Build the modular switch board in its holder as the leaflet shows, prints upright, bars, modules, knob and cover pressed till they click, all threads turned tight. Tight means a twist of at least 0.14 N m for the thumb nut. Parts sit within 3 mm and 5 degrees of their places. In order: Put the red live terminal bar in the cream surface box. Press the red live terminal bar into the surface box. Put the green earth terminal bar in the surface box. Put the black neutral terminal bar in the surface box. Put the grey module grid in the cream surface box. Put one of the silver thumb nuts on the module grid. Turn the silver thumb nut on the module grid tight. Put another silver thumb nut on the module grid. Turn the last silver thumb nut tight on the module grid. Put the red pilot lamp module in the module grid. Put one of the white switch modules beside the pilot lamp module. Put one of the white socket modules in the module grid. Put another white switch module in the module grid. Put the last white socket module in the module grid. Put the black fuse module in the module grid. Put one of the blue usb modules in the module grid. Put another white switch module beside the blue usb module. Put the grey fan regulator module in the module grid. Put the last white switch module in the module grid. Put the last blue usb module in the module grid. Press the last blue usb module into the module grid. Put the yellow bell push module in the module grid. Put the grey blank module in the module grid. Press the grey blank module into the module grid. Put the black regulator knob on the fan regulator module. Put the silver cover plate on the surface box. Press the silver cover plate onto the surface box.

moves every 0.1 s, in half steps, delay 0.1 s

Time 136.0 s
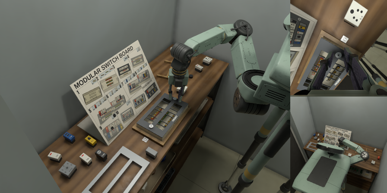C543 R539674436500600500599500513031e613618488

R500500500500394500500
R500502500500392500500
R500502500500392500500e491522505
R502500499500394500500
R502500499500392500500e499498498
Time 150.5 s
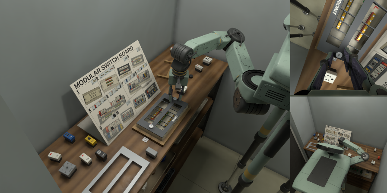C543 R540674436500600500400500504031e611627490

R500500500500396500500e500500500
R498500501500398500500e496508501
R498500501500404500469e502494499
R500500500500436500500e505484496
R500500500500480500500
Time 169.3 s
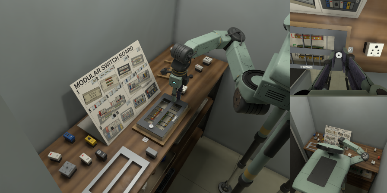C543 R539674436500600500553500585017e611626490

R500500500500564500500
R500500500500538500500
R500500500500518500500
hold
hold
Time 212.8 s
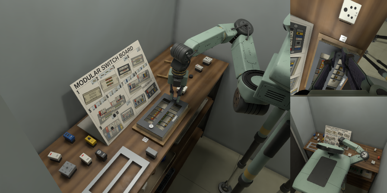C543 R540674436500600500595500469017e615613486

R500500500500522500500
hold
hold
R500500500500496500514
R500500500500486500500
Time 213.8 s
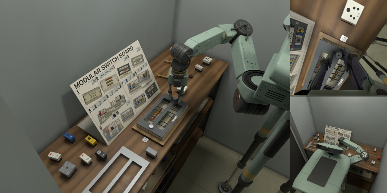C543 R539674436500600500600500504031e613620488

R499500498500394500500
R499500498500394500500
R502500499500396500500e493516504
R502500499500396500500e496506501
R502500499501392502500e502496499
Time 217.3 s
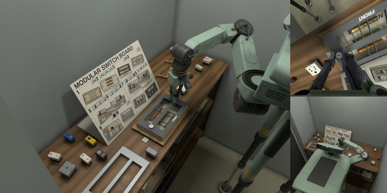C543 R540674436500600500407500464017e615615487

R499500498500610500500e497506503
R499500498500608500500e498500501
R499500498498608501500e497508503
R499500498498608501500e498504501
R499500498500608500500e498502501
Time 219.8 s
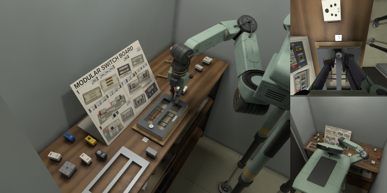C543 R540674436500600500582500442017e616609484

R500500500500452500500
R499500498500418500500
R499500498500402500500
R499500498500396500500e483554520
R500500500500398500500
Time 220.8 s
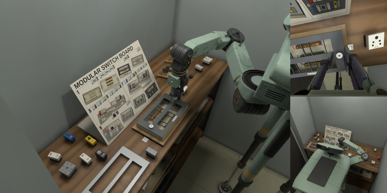C543 R539674436500600500556500583031e610628490

R502500499500396500500e500498500
R502500499500398500500e504492499
R500500500500398500500e498506501
R500500500500396500500e501504502
R500500500500396500500e504500502
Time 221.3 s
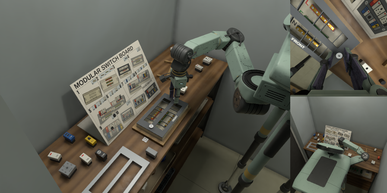C543 R540674436500600500472500596031e610628490

R503500500500396500500e504496499
R503500500500396500500e503502500
R500500500500398500500e502496499
R500500500500398500500e500502500
R501500502500398500500e502500499
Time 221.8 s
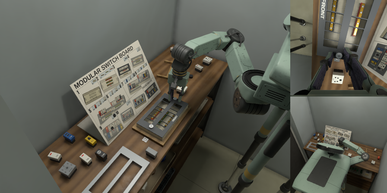C543 R540674436500600500405500532031e610628490

R501500502500398500500e500504500
R501500502500396500500e502498499
R500500500500398500500e499498498
R498500501500404500469e497502500
R498500501500438500500
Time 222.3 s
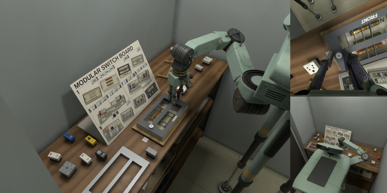C543 R540674436500600500420500439031e611628490

R500500500500480500500
R502500499500536500500e508474493
R502500499500580500500
R500500497500598500500
R500500497500602500500
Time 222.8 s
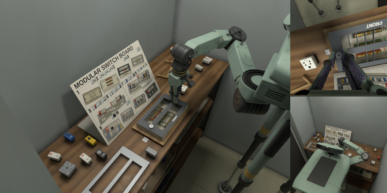C543 R540674436500600500415500448017e613621489

R499500498500604500500
R499500498500600500500e503478492
R499500498500600500500e503486495
R499500498500602500500e497500500
R499500498500602500500e498502501
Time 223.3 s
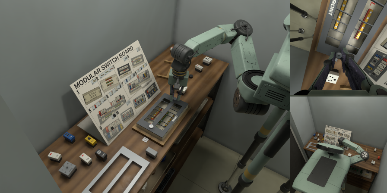C543 R540674436500600500409500541016e614615487

R499500498498600501500e498504501
R499500498498602501500e502496499
R499500498500602500500e500498500
R499500498500604500500e497508503
R499500498500600500500e498504501
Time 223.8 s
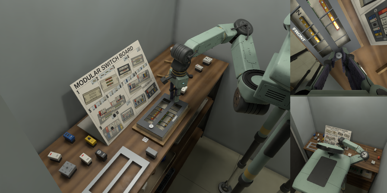C543 R540674436500600500471500596016e614614486

R499500498500602500500e500502503
R497500500500598500500e501498502
R497500500500590500500e498502501
R500500500500578500500e500506503
R500500500501560502500
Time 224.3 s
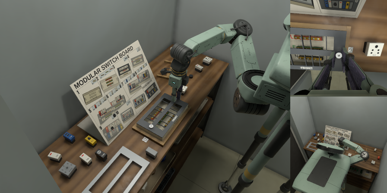C543 R539674436500600500563500577016e614615487

R500500500501544502500
R499500498500524500500
hold
hold
R500500500
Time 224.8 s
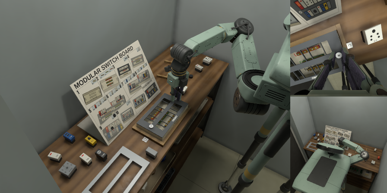C543 R540674436500600500582499557016e614613486

hold
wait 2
R500500500500500500510
hold
R500498500
R500494500
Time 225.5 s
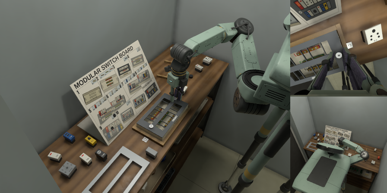C543 R540674436500600500582499557027e614613486

R500480503
R503468510500496500500
R514470535499484498500
R525480563500470497528
R533492585500460494500
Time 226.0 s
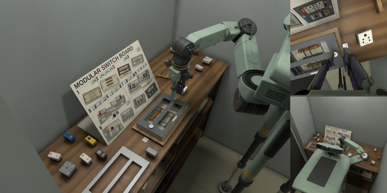C543 R542668443501600500575499567027e621615486

R539498598500456494500
R540500602500454494500e567522492
R539500604500452494500e564504485
R540500602502452493500e556488479
R540502602502454496500e548492480
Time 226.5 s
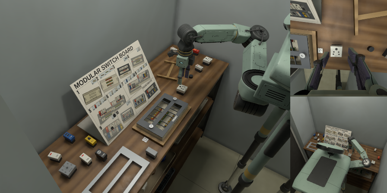C543 R553668471506600501540497592055e638620484

R540500602502456496500e544486478
R540500602502454493500e529494485
R539500604502454493500e523504490
R538500602502454496500e521490487
R540500605502454496500e516490488
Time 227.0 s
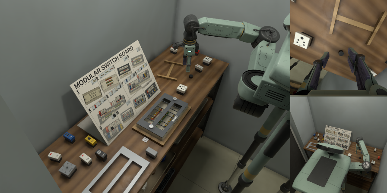C543 R564668498509600504497496600055e647619480

R540498602503454495500e510504497
R540500602503454495500e504514502
R539502604500454494500
R538500602500454494500
R539500604503452495500
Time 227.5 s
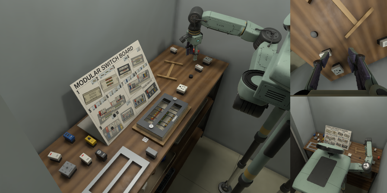C543 R574668524510599507459498591055e648621480

R538500602503454495500
R536500601503454495500
R535500596503452495500
R530504585502456496500
R520514557503472497500
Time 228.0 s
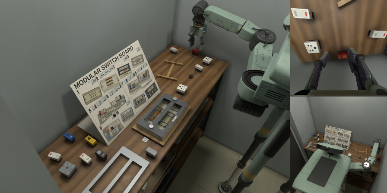C543 R584668550510599512425500566055e644624482

R509522532
R502518514
hold
hold
R499498498500500500500
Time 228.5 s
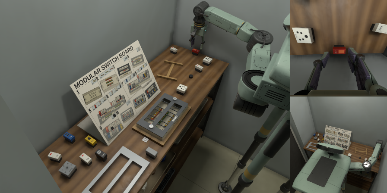C543 R587671556510598514419500559055e642626484

R500502500
R498514504
R498528507
R501534507
R504532505
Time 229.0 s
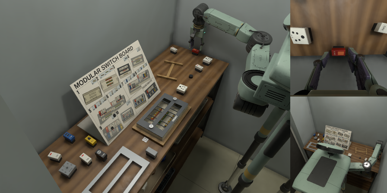C543 R586675557510599514419500559055e642628484

R503520503
R500506500
hold
R500500500500500500478
hold
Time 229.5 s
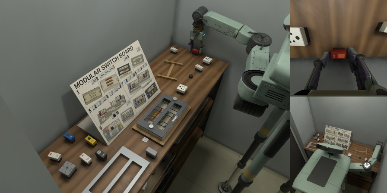C543 R587679557510599514419500559055e643630484

hold
hold
hold
hold
hold
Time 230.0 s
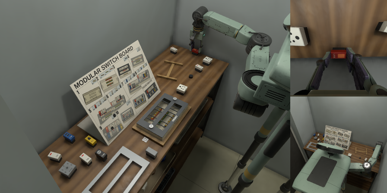C543 R587679557510599514419500559044e643630484

hold
R500482500
R500462500
R498438494
R493424485
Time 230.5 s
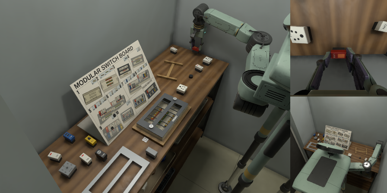C543 R587671557510599514419500559044e642626484

R478430459
R464452431
R457474413
R453492406
R452502404
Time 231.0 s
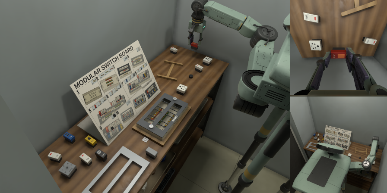C543 R577660539510598515419499559044e644619481

R450502405497498500500
R451500403
R452500404e493498504
R451502403
R450502405
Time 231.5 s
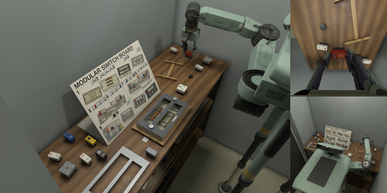C543 R565660515510598515419500558044e644617480

R450502405
R449502404
R449502404
R451500403
R451500403
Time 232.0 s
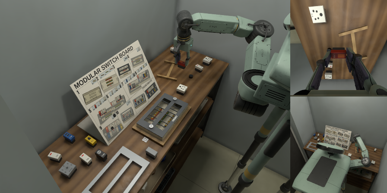C543 R551660487510598515419500558044e634612482

R451500403
R450500405
R450502405498498501500
R450502405
R453500406e422492501
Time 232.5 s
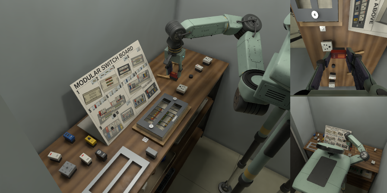C543 R537660461510598515418500558044e616606483

R452500407e410506503
R449500404e405500497
R452500407e406492486
R453500406e400508485
R452502404e397510478
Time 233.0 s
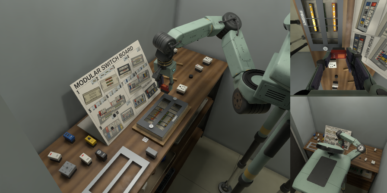C543 R526660438510598514418500558044e596605482

R450500408e406496467
R452500407e409492459
R450500405e401514458
R453500409e406518455
R459502422
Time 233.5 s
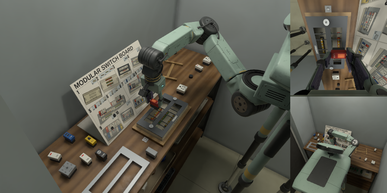C543 R512660412510598514418500558044e568606472

R472510443
R483516467498498501500
R492514488
hold
hold
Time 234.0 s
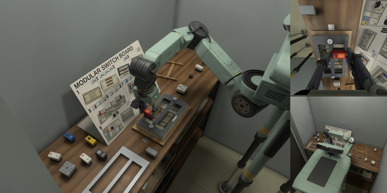C543 R507663402510599514418500557044e556608464

hold
hold
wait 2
R500510500
R499520498
R499524498
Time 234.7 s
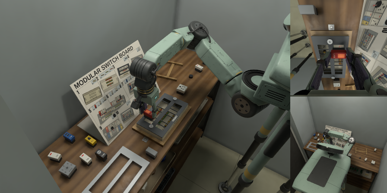C543 R507665402510599514418500557044e556609465

R499524498
R502522499
R502518499
R500516500
R500516500
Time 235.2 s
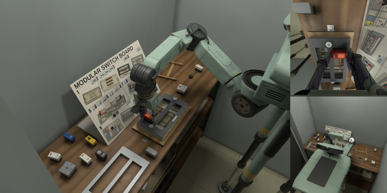C543 R507670402510599514418500557044e555611465

R500512500
hold
hold
R499508498
R499516498
R499520498
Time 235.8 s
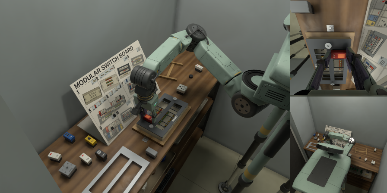C543 R507671401510599514418500557044e555611465

R500524500500500500500
R500518500
hold
hold
R500508500500500500510
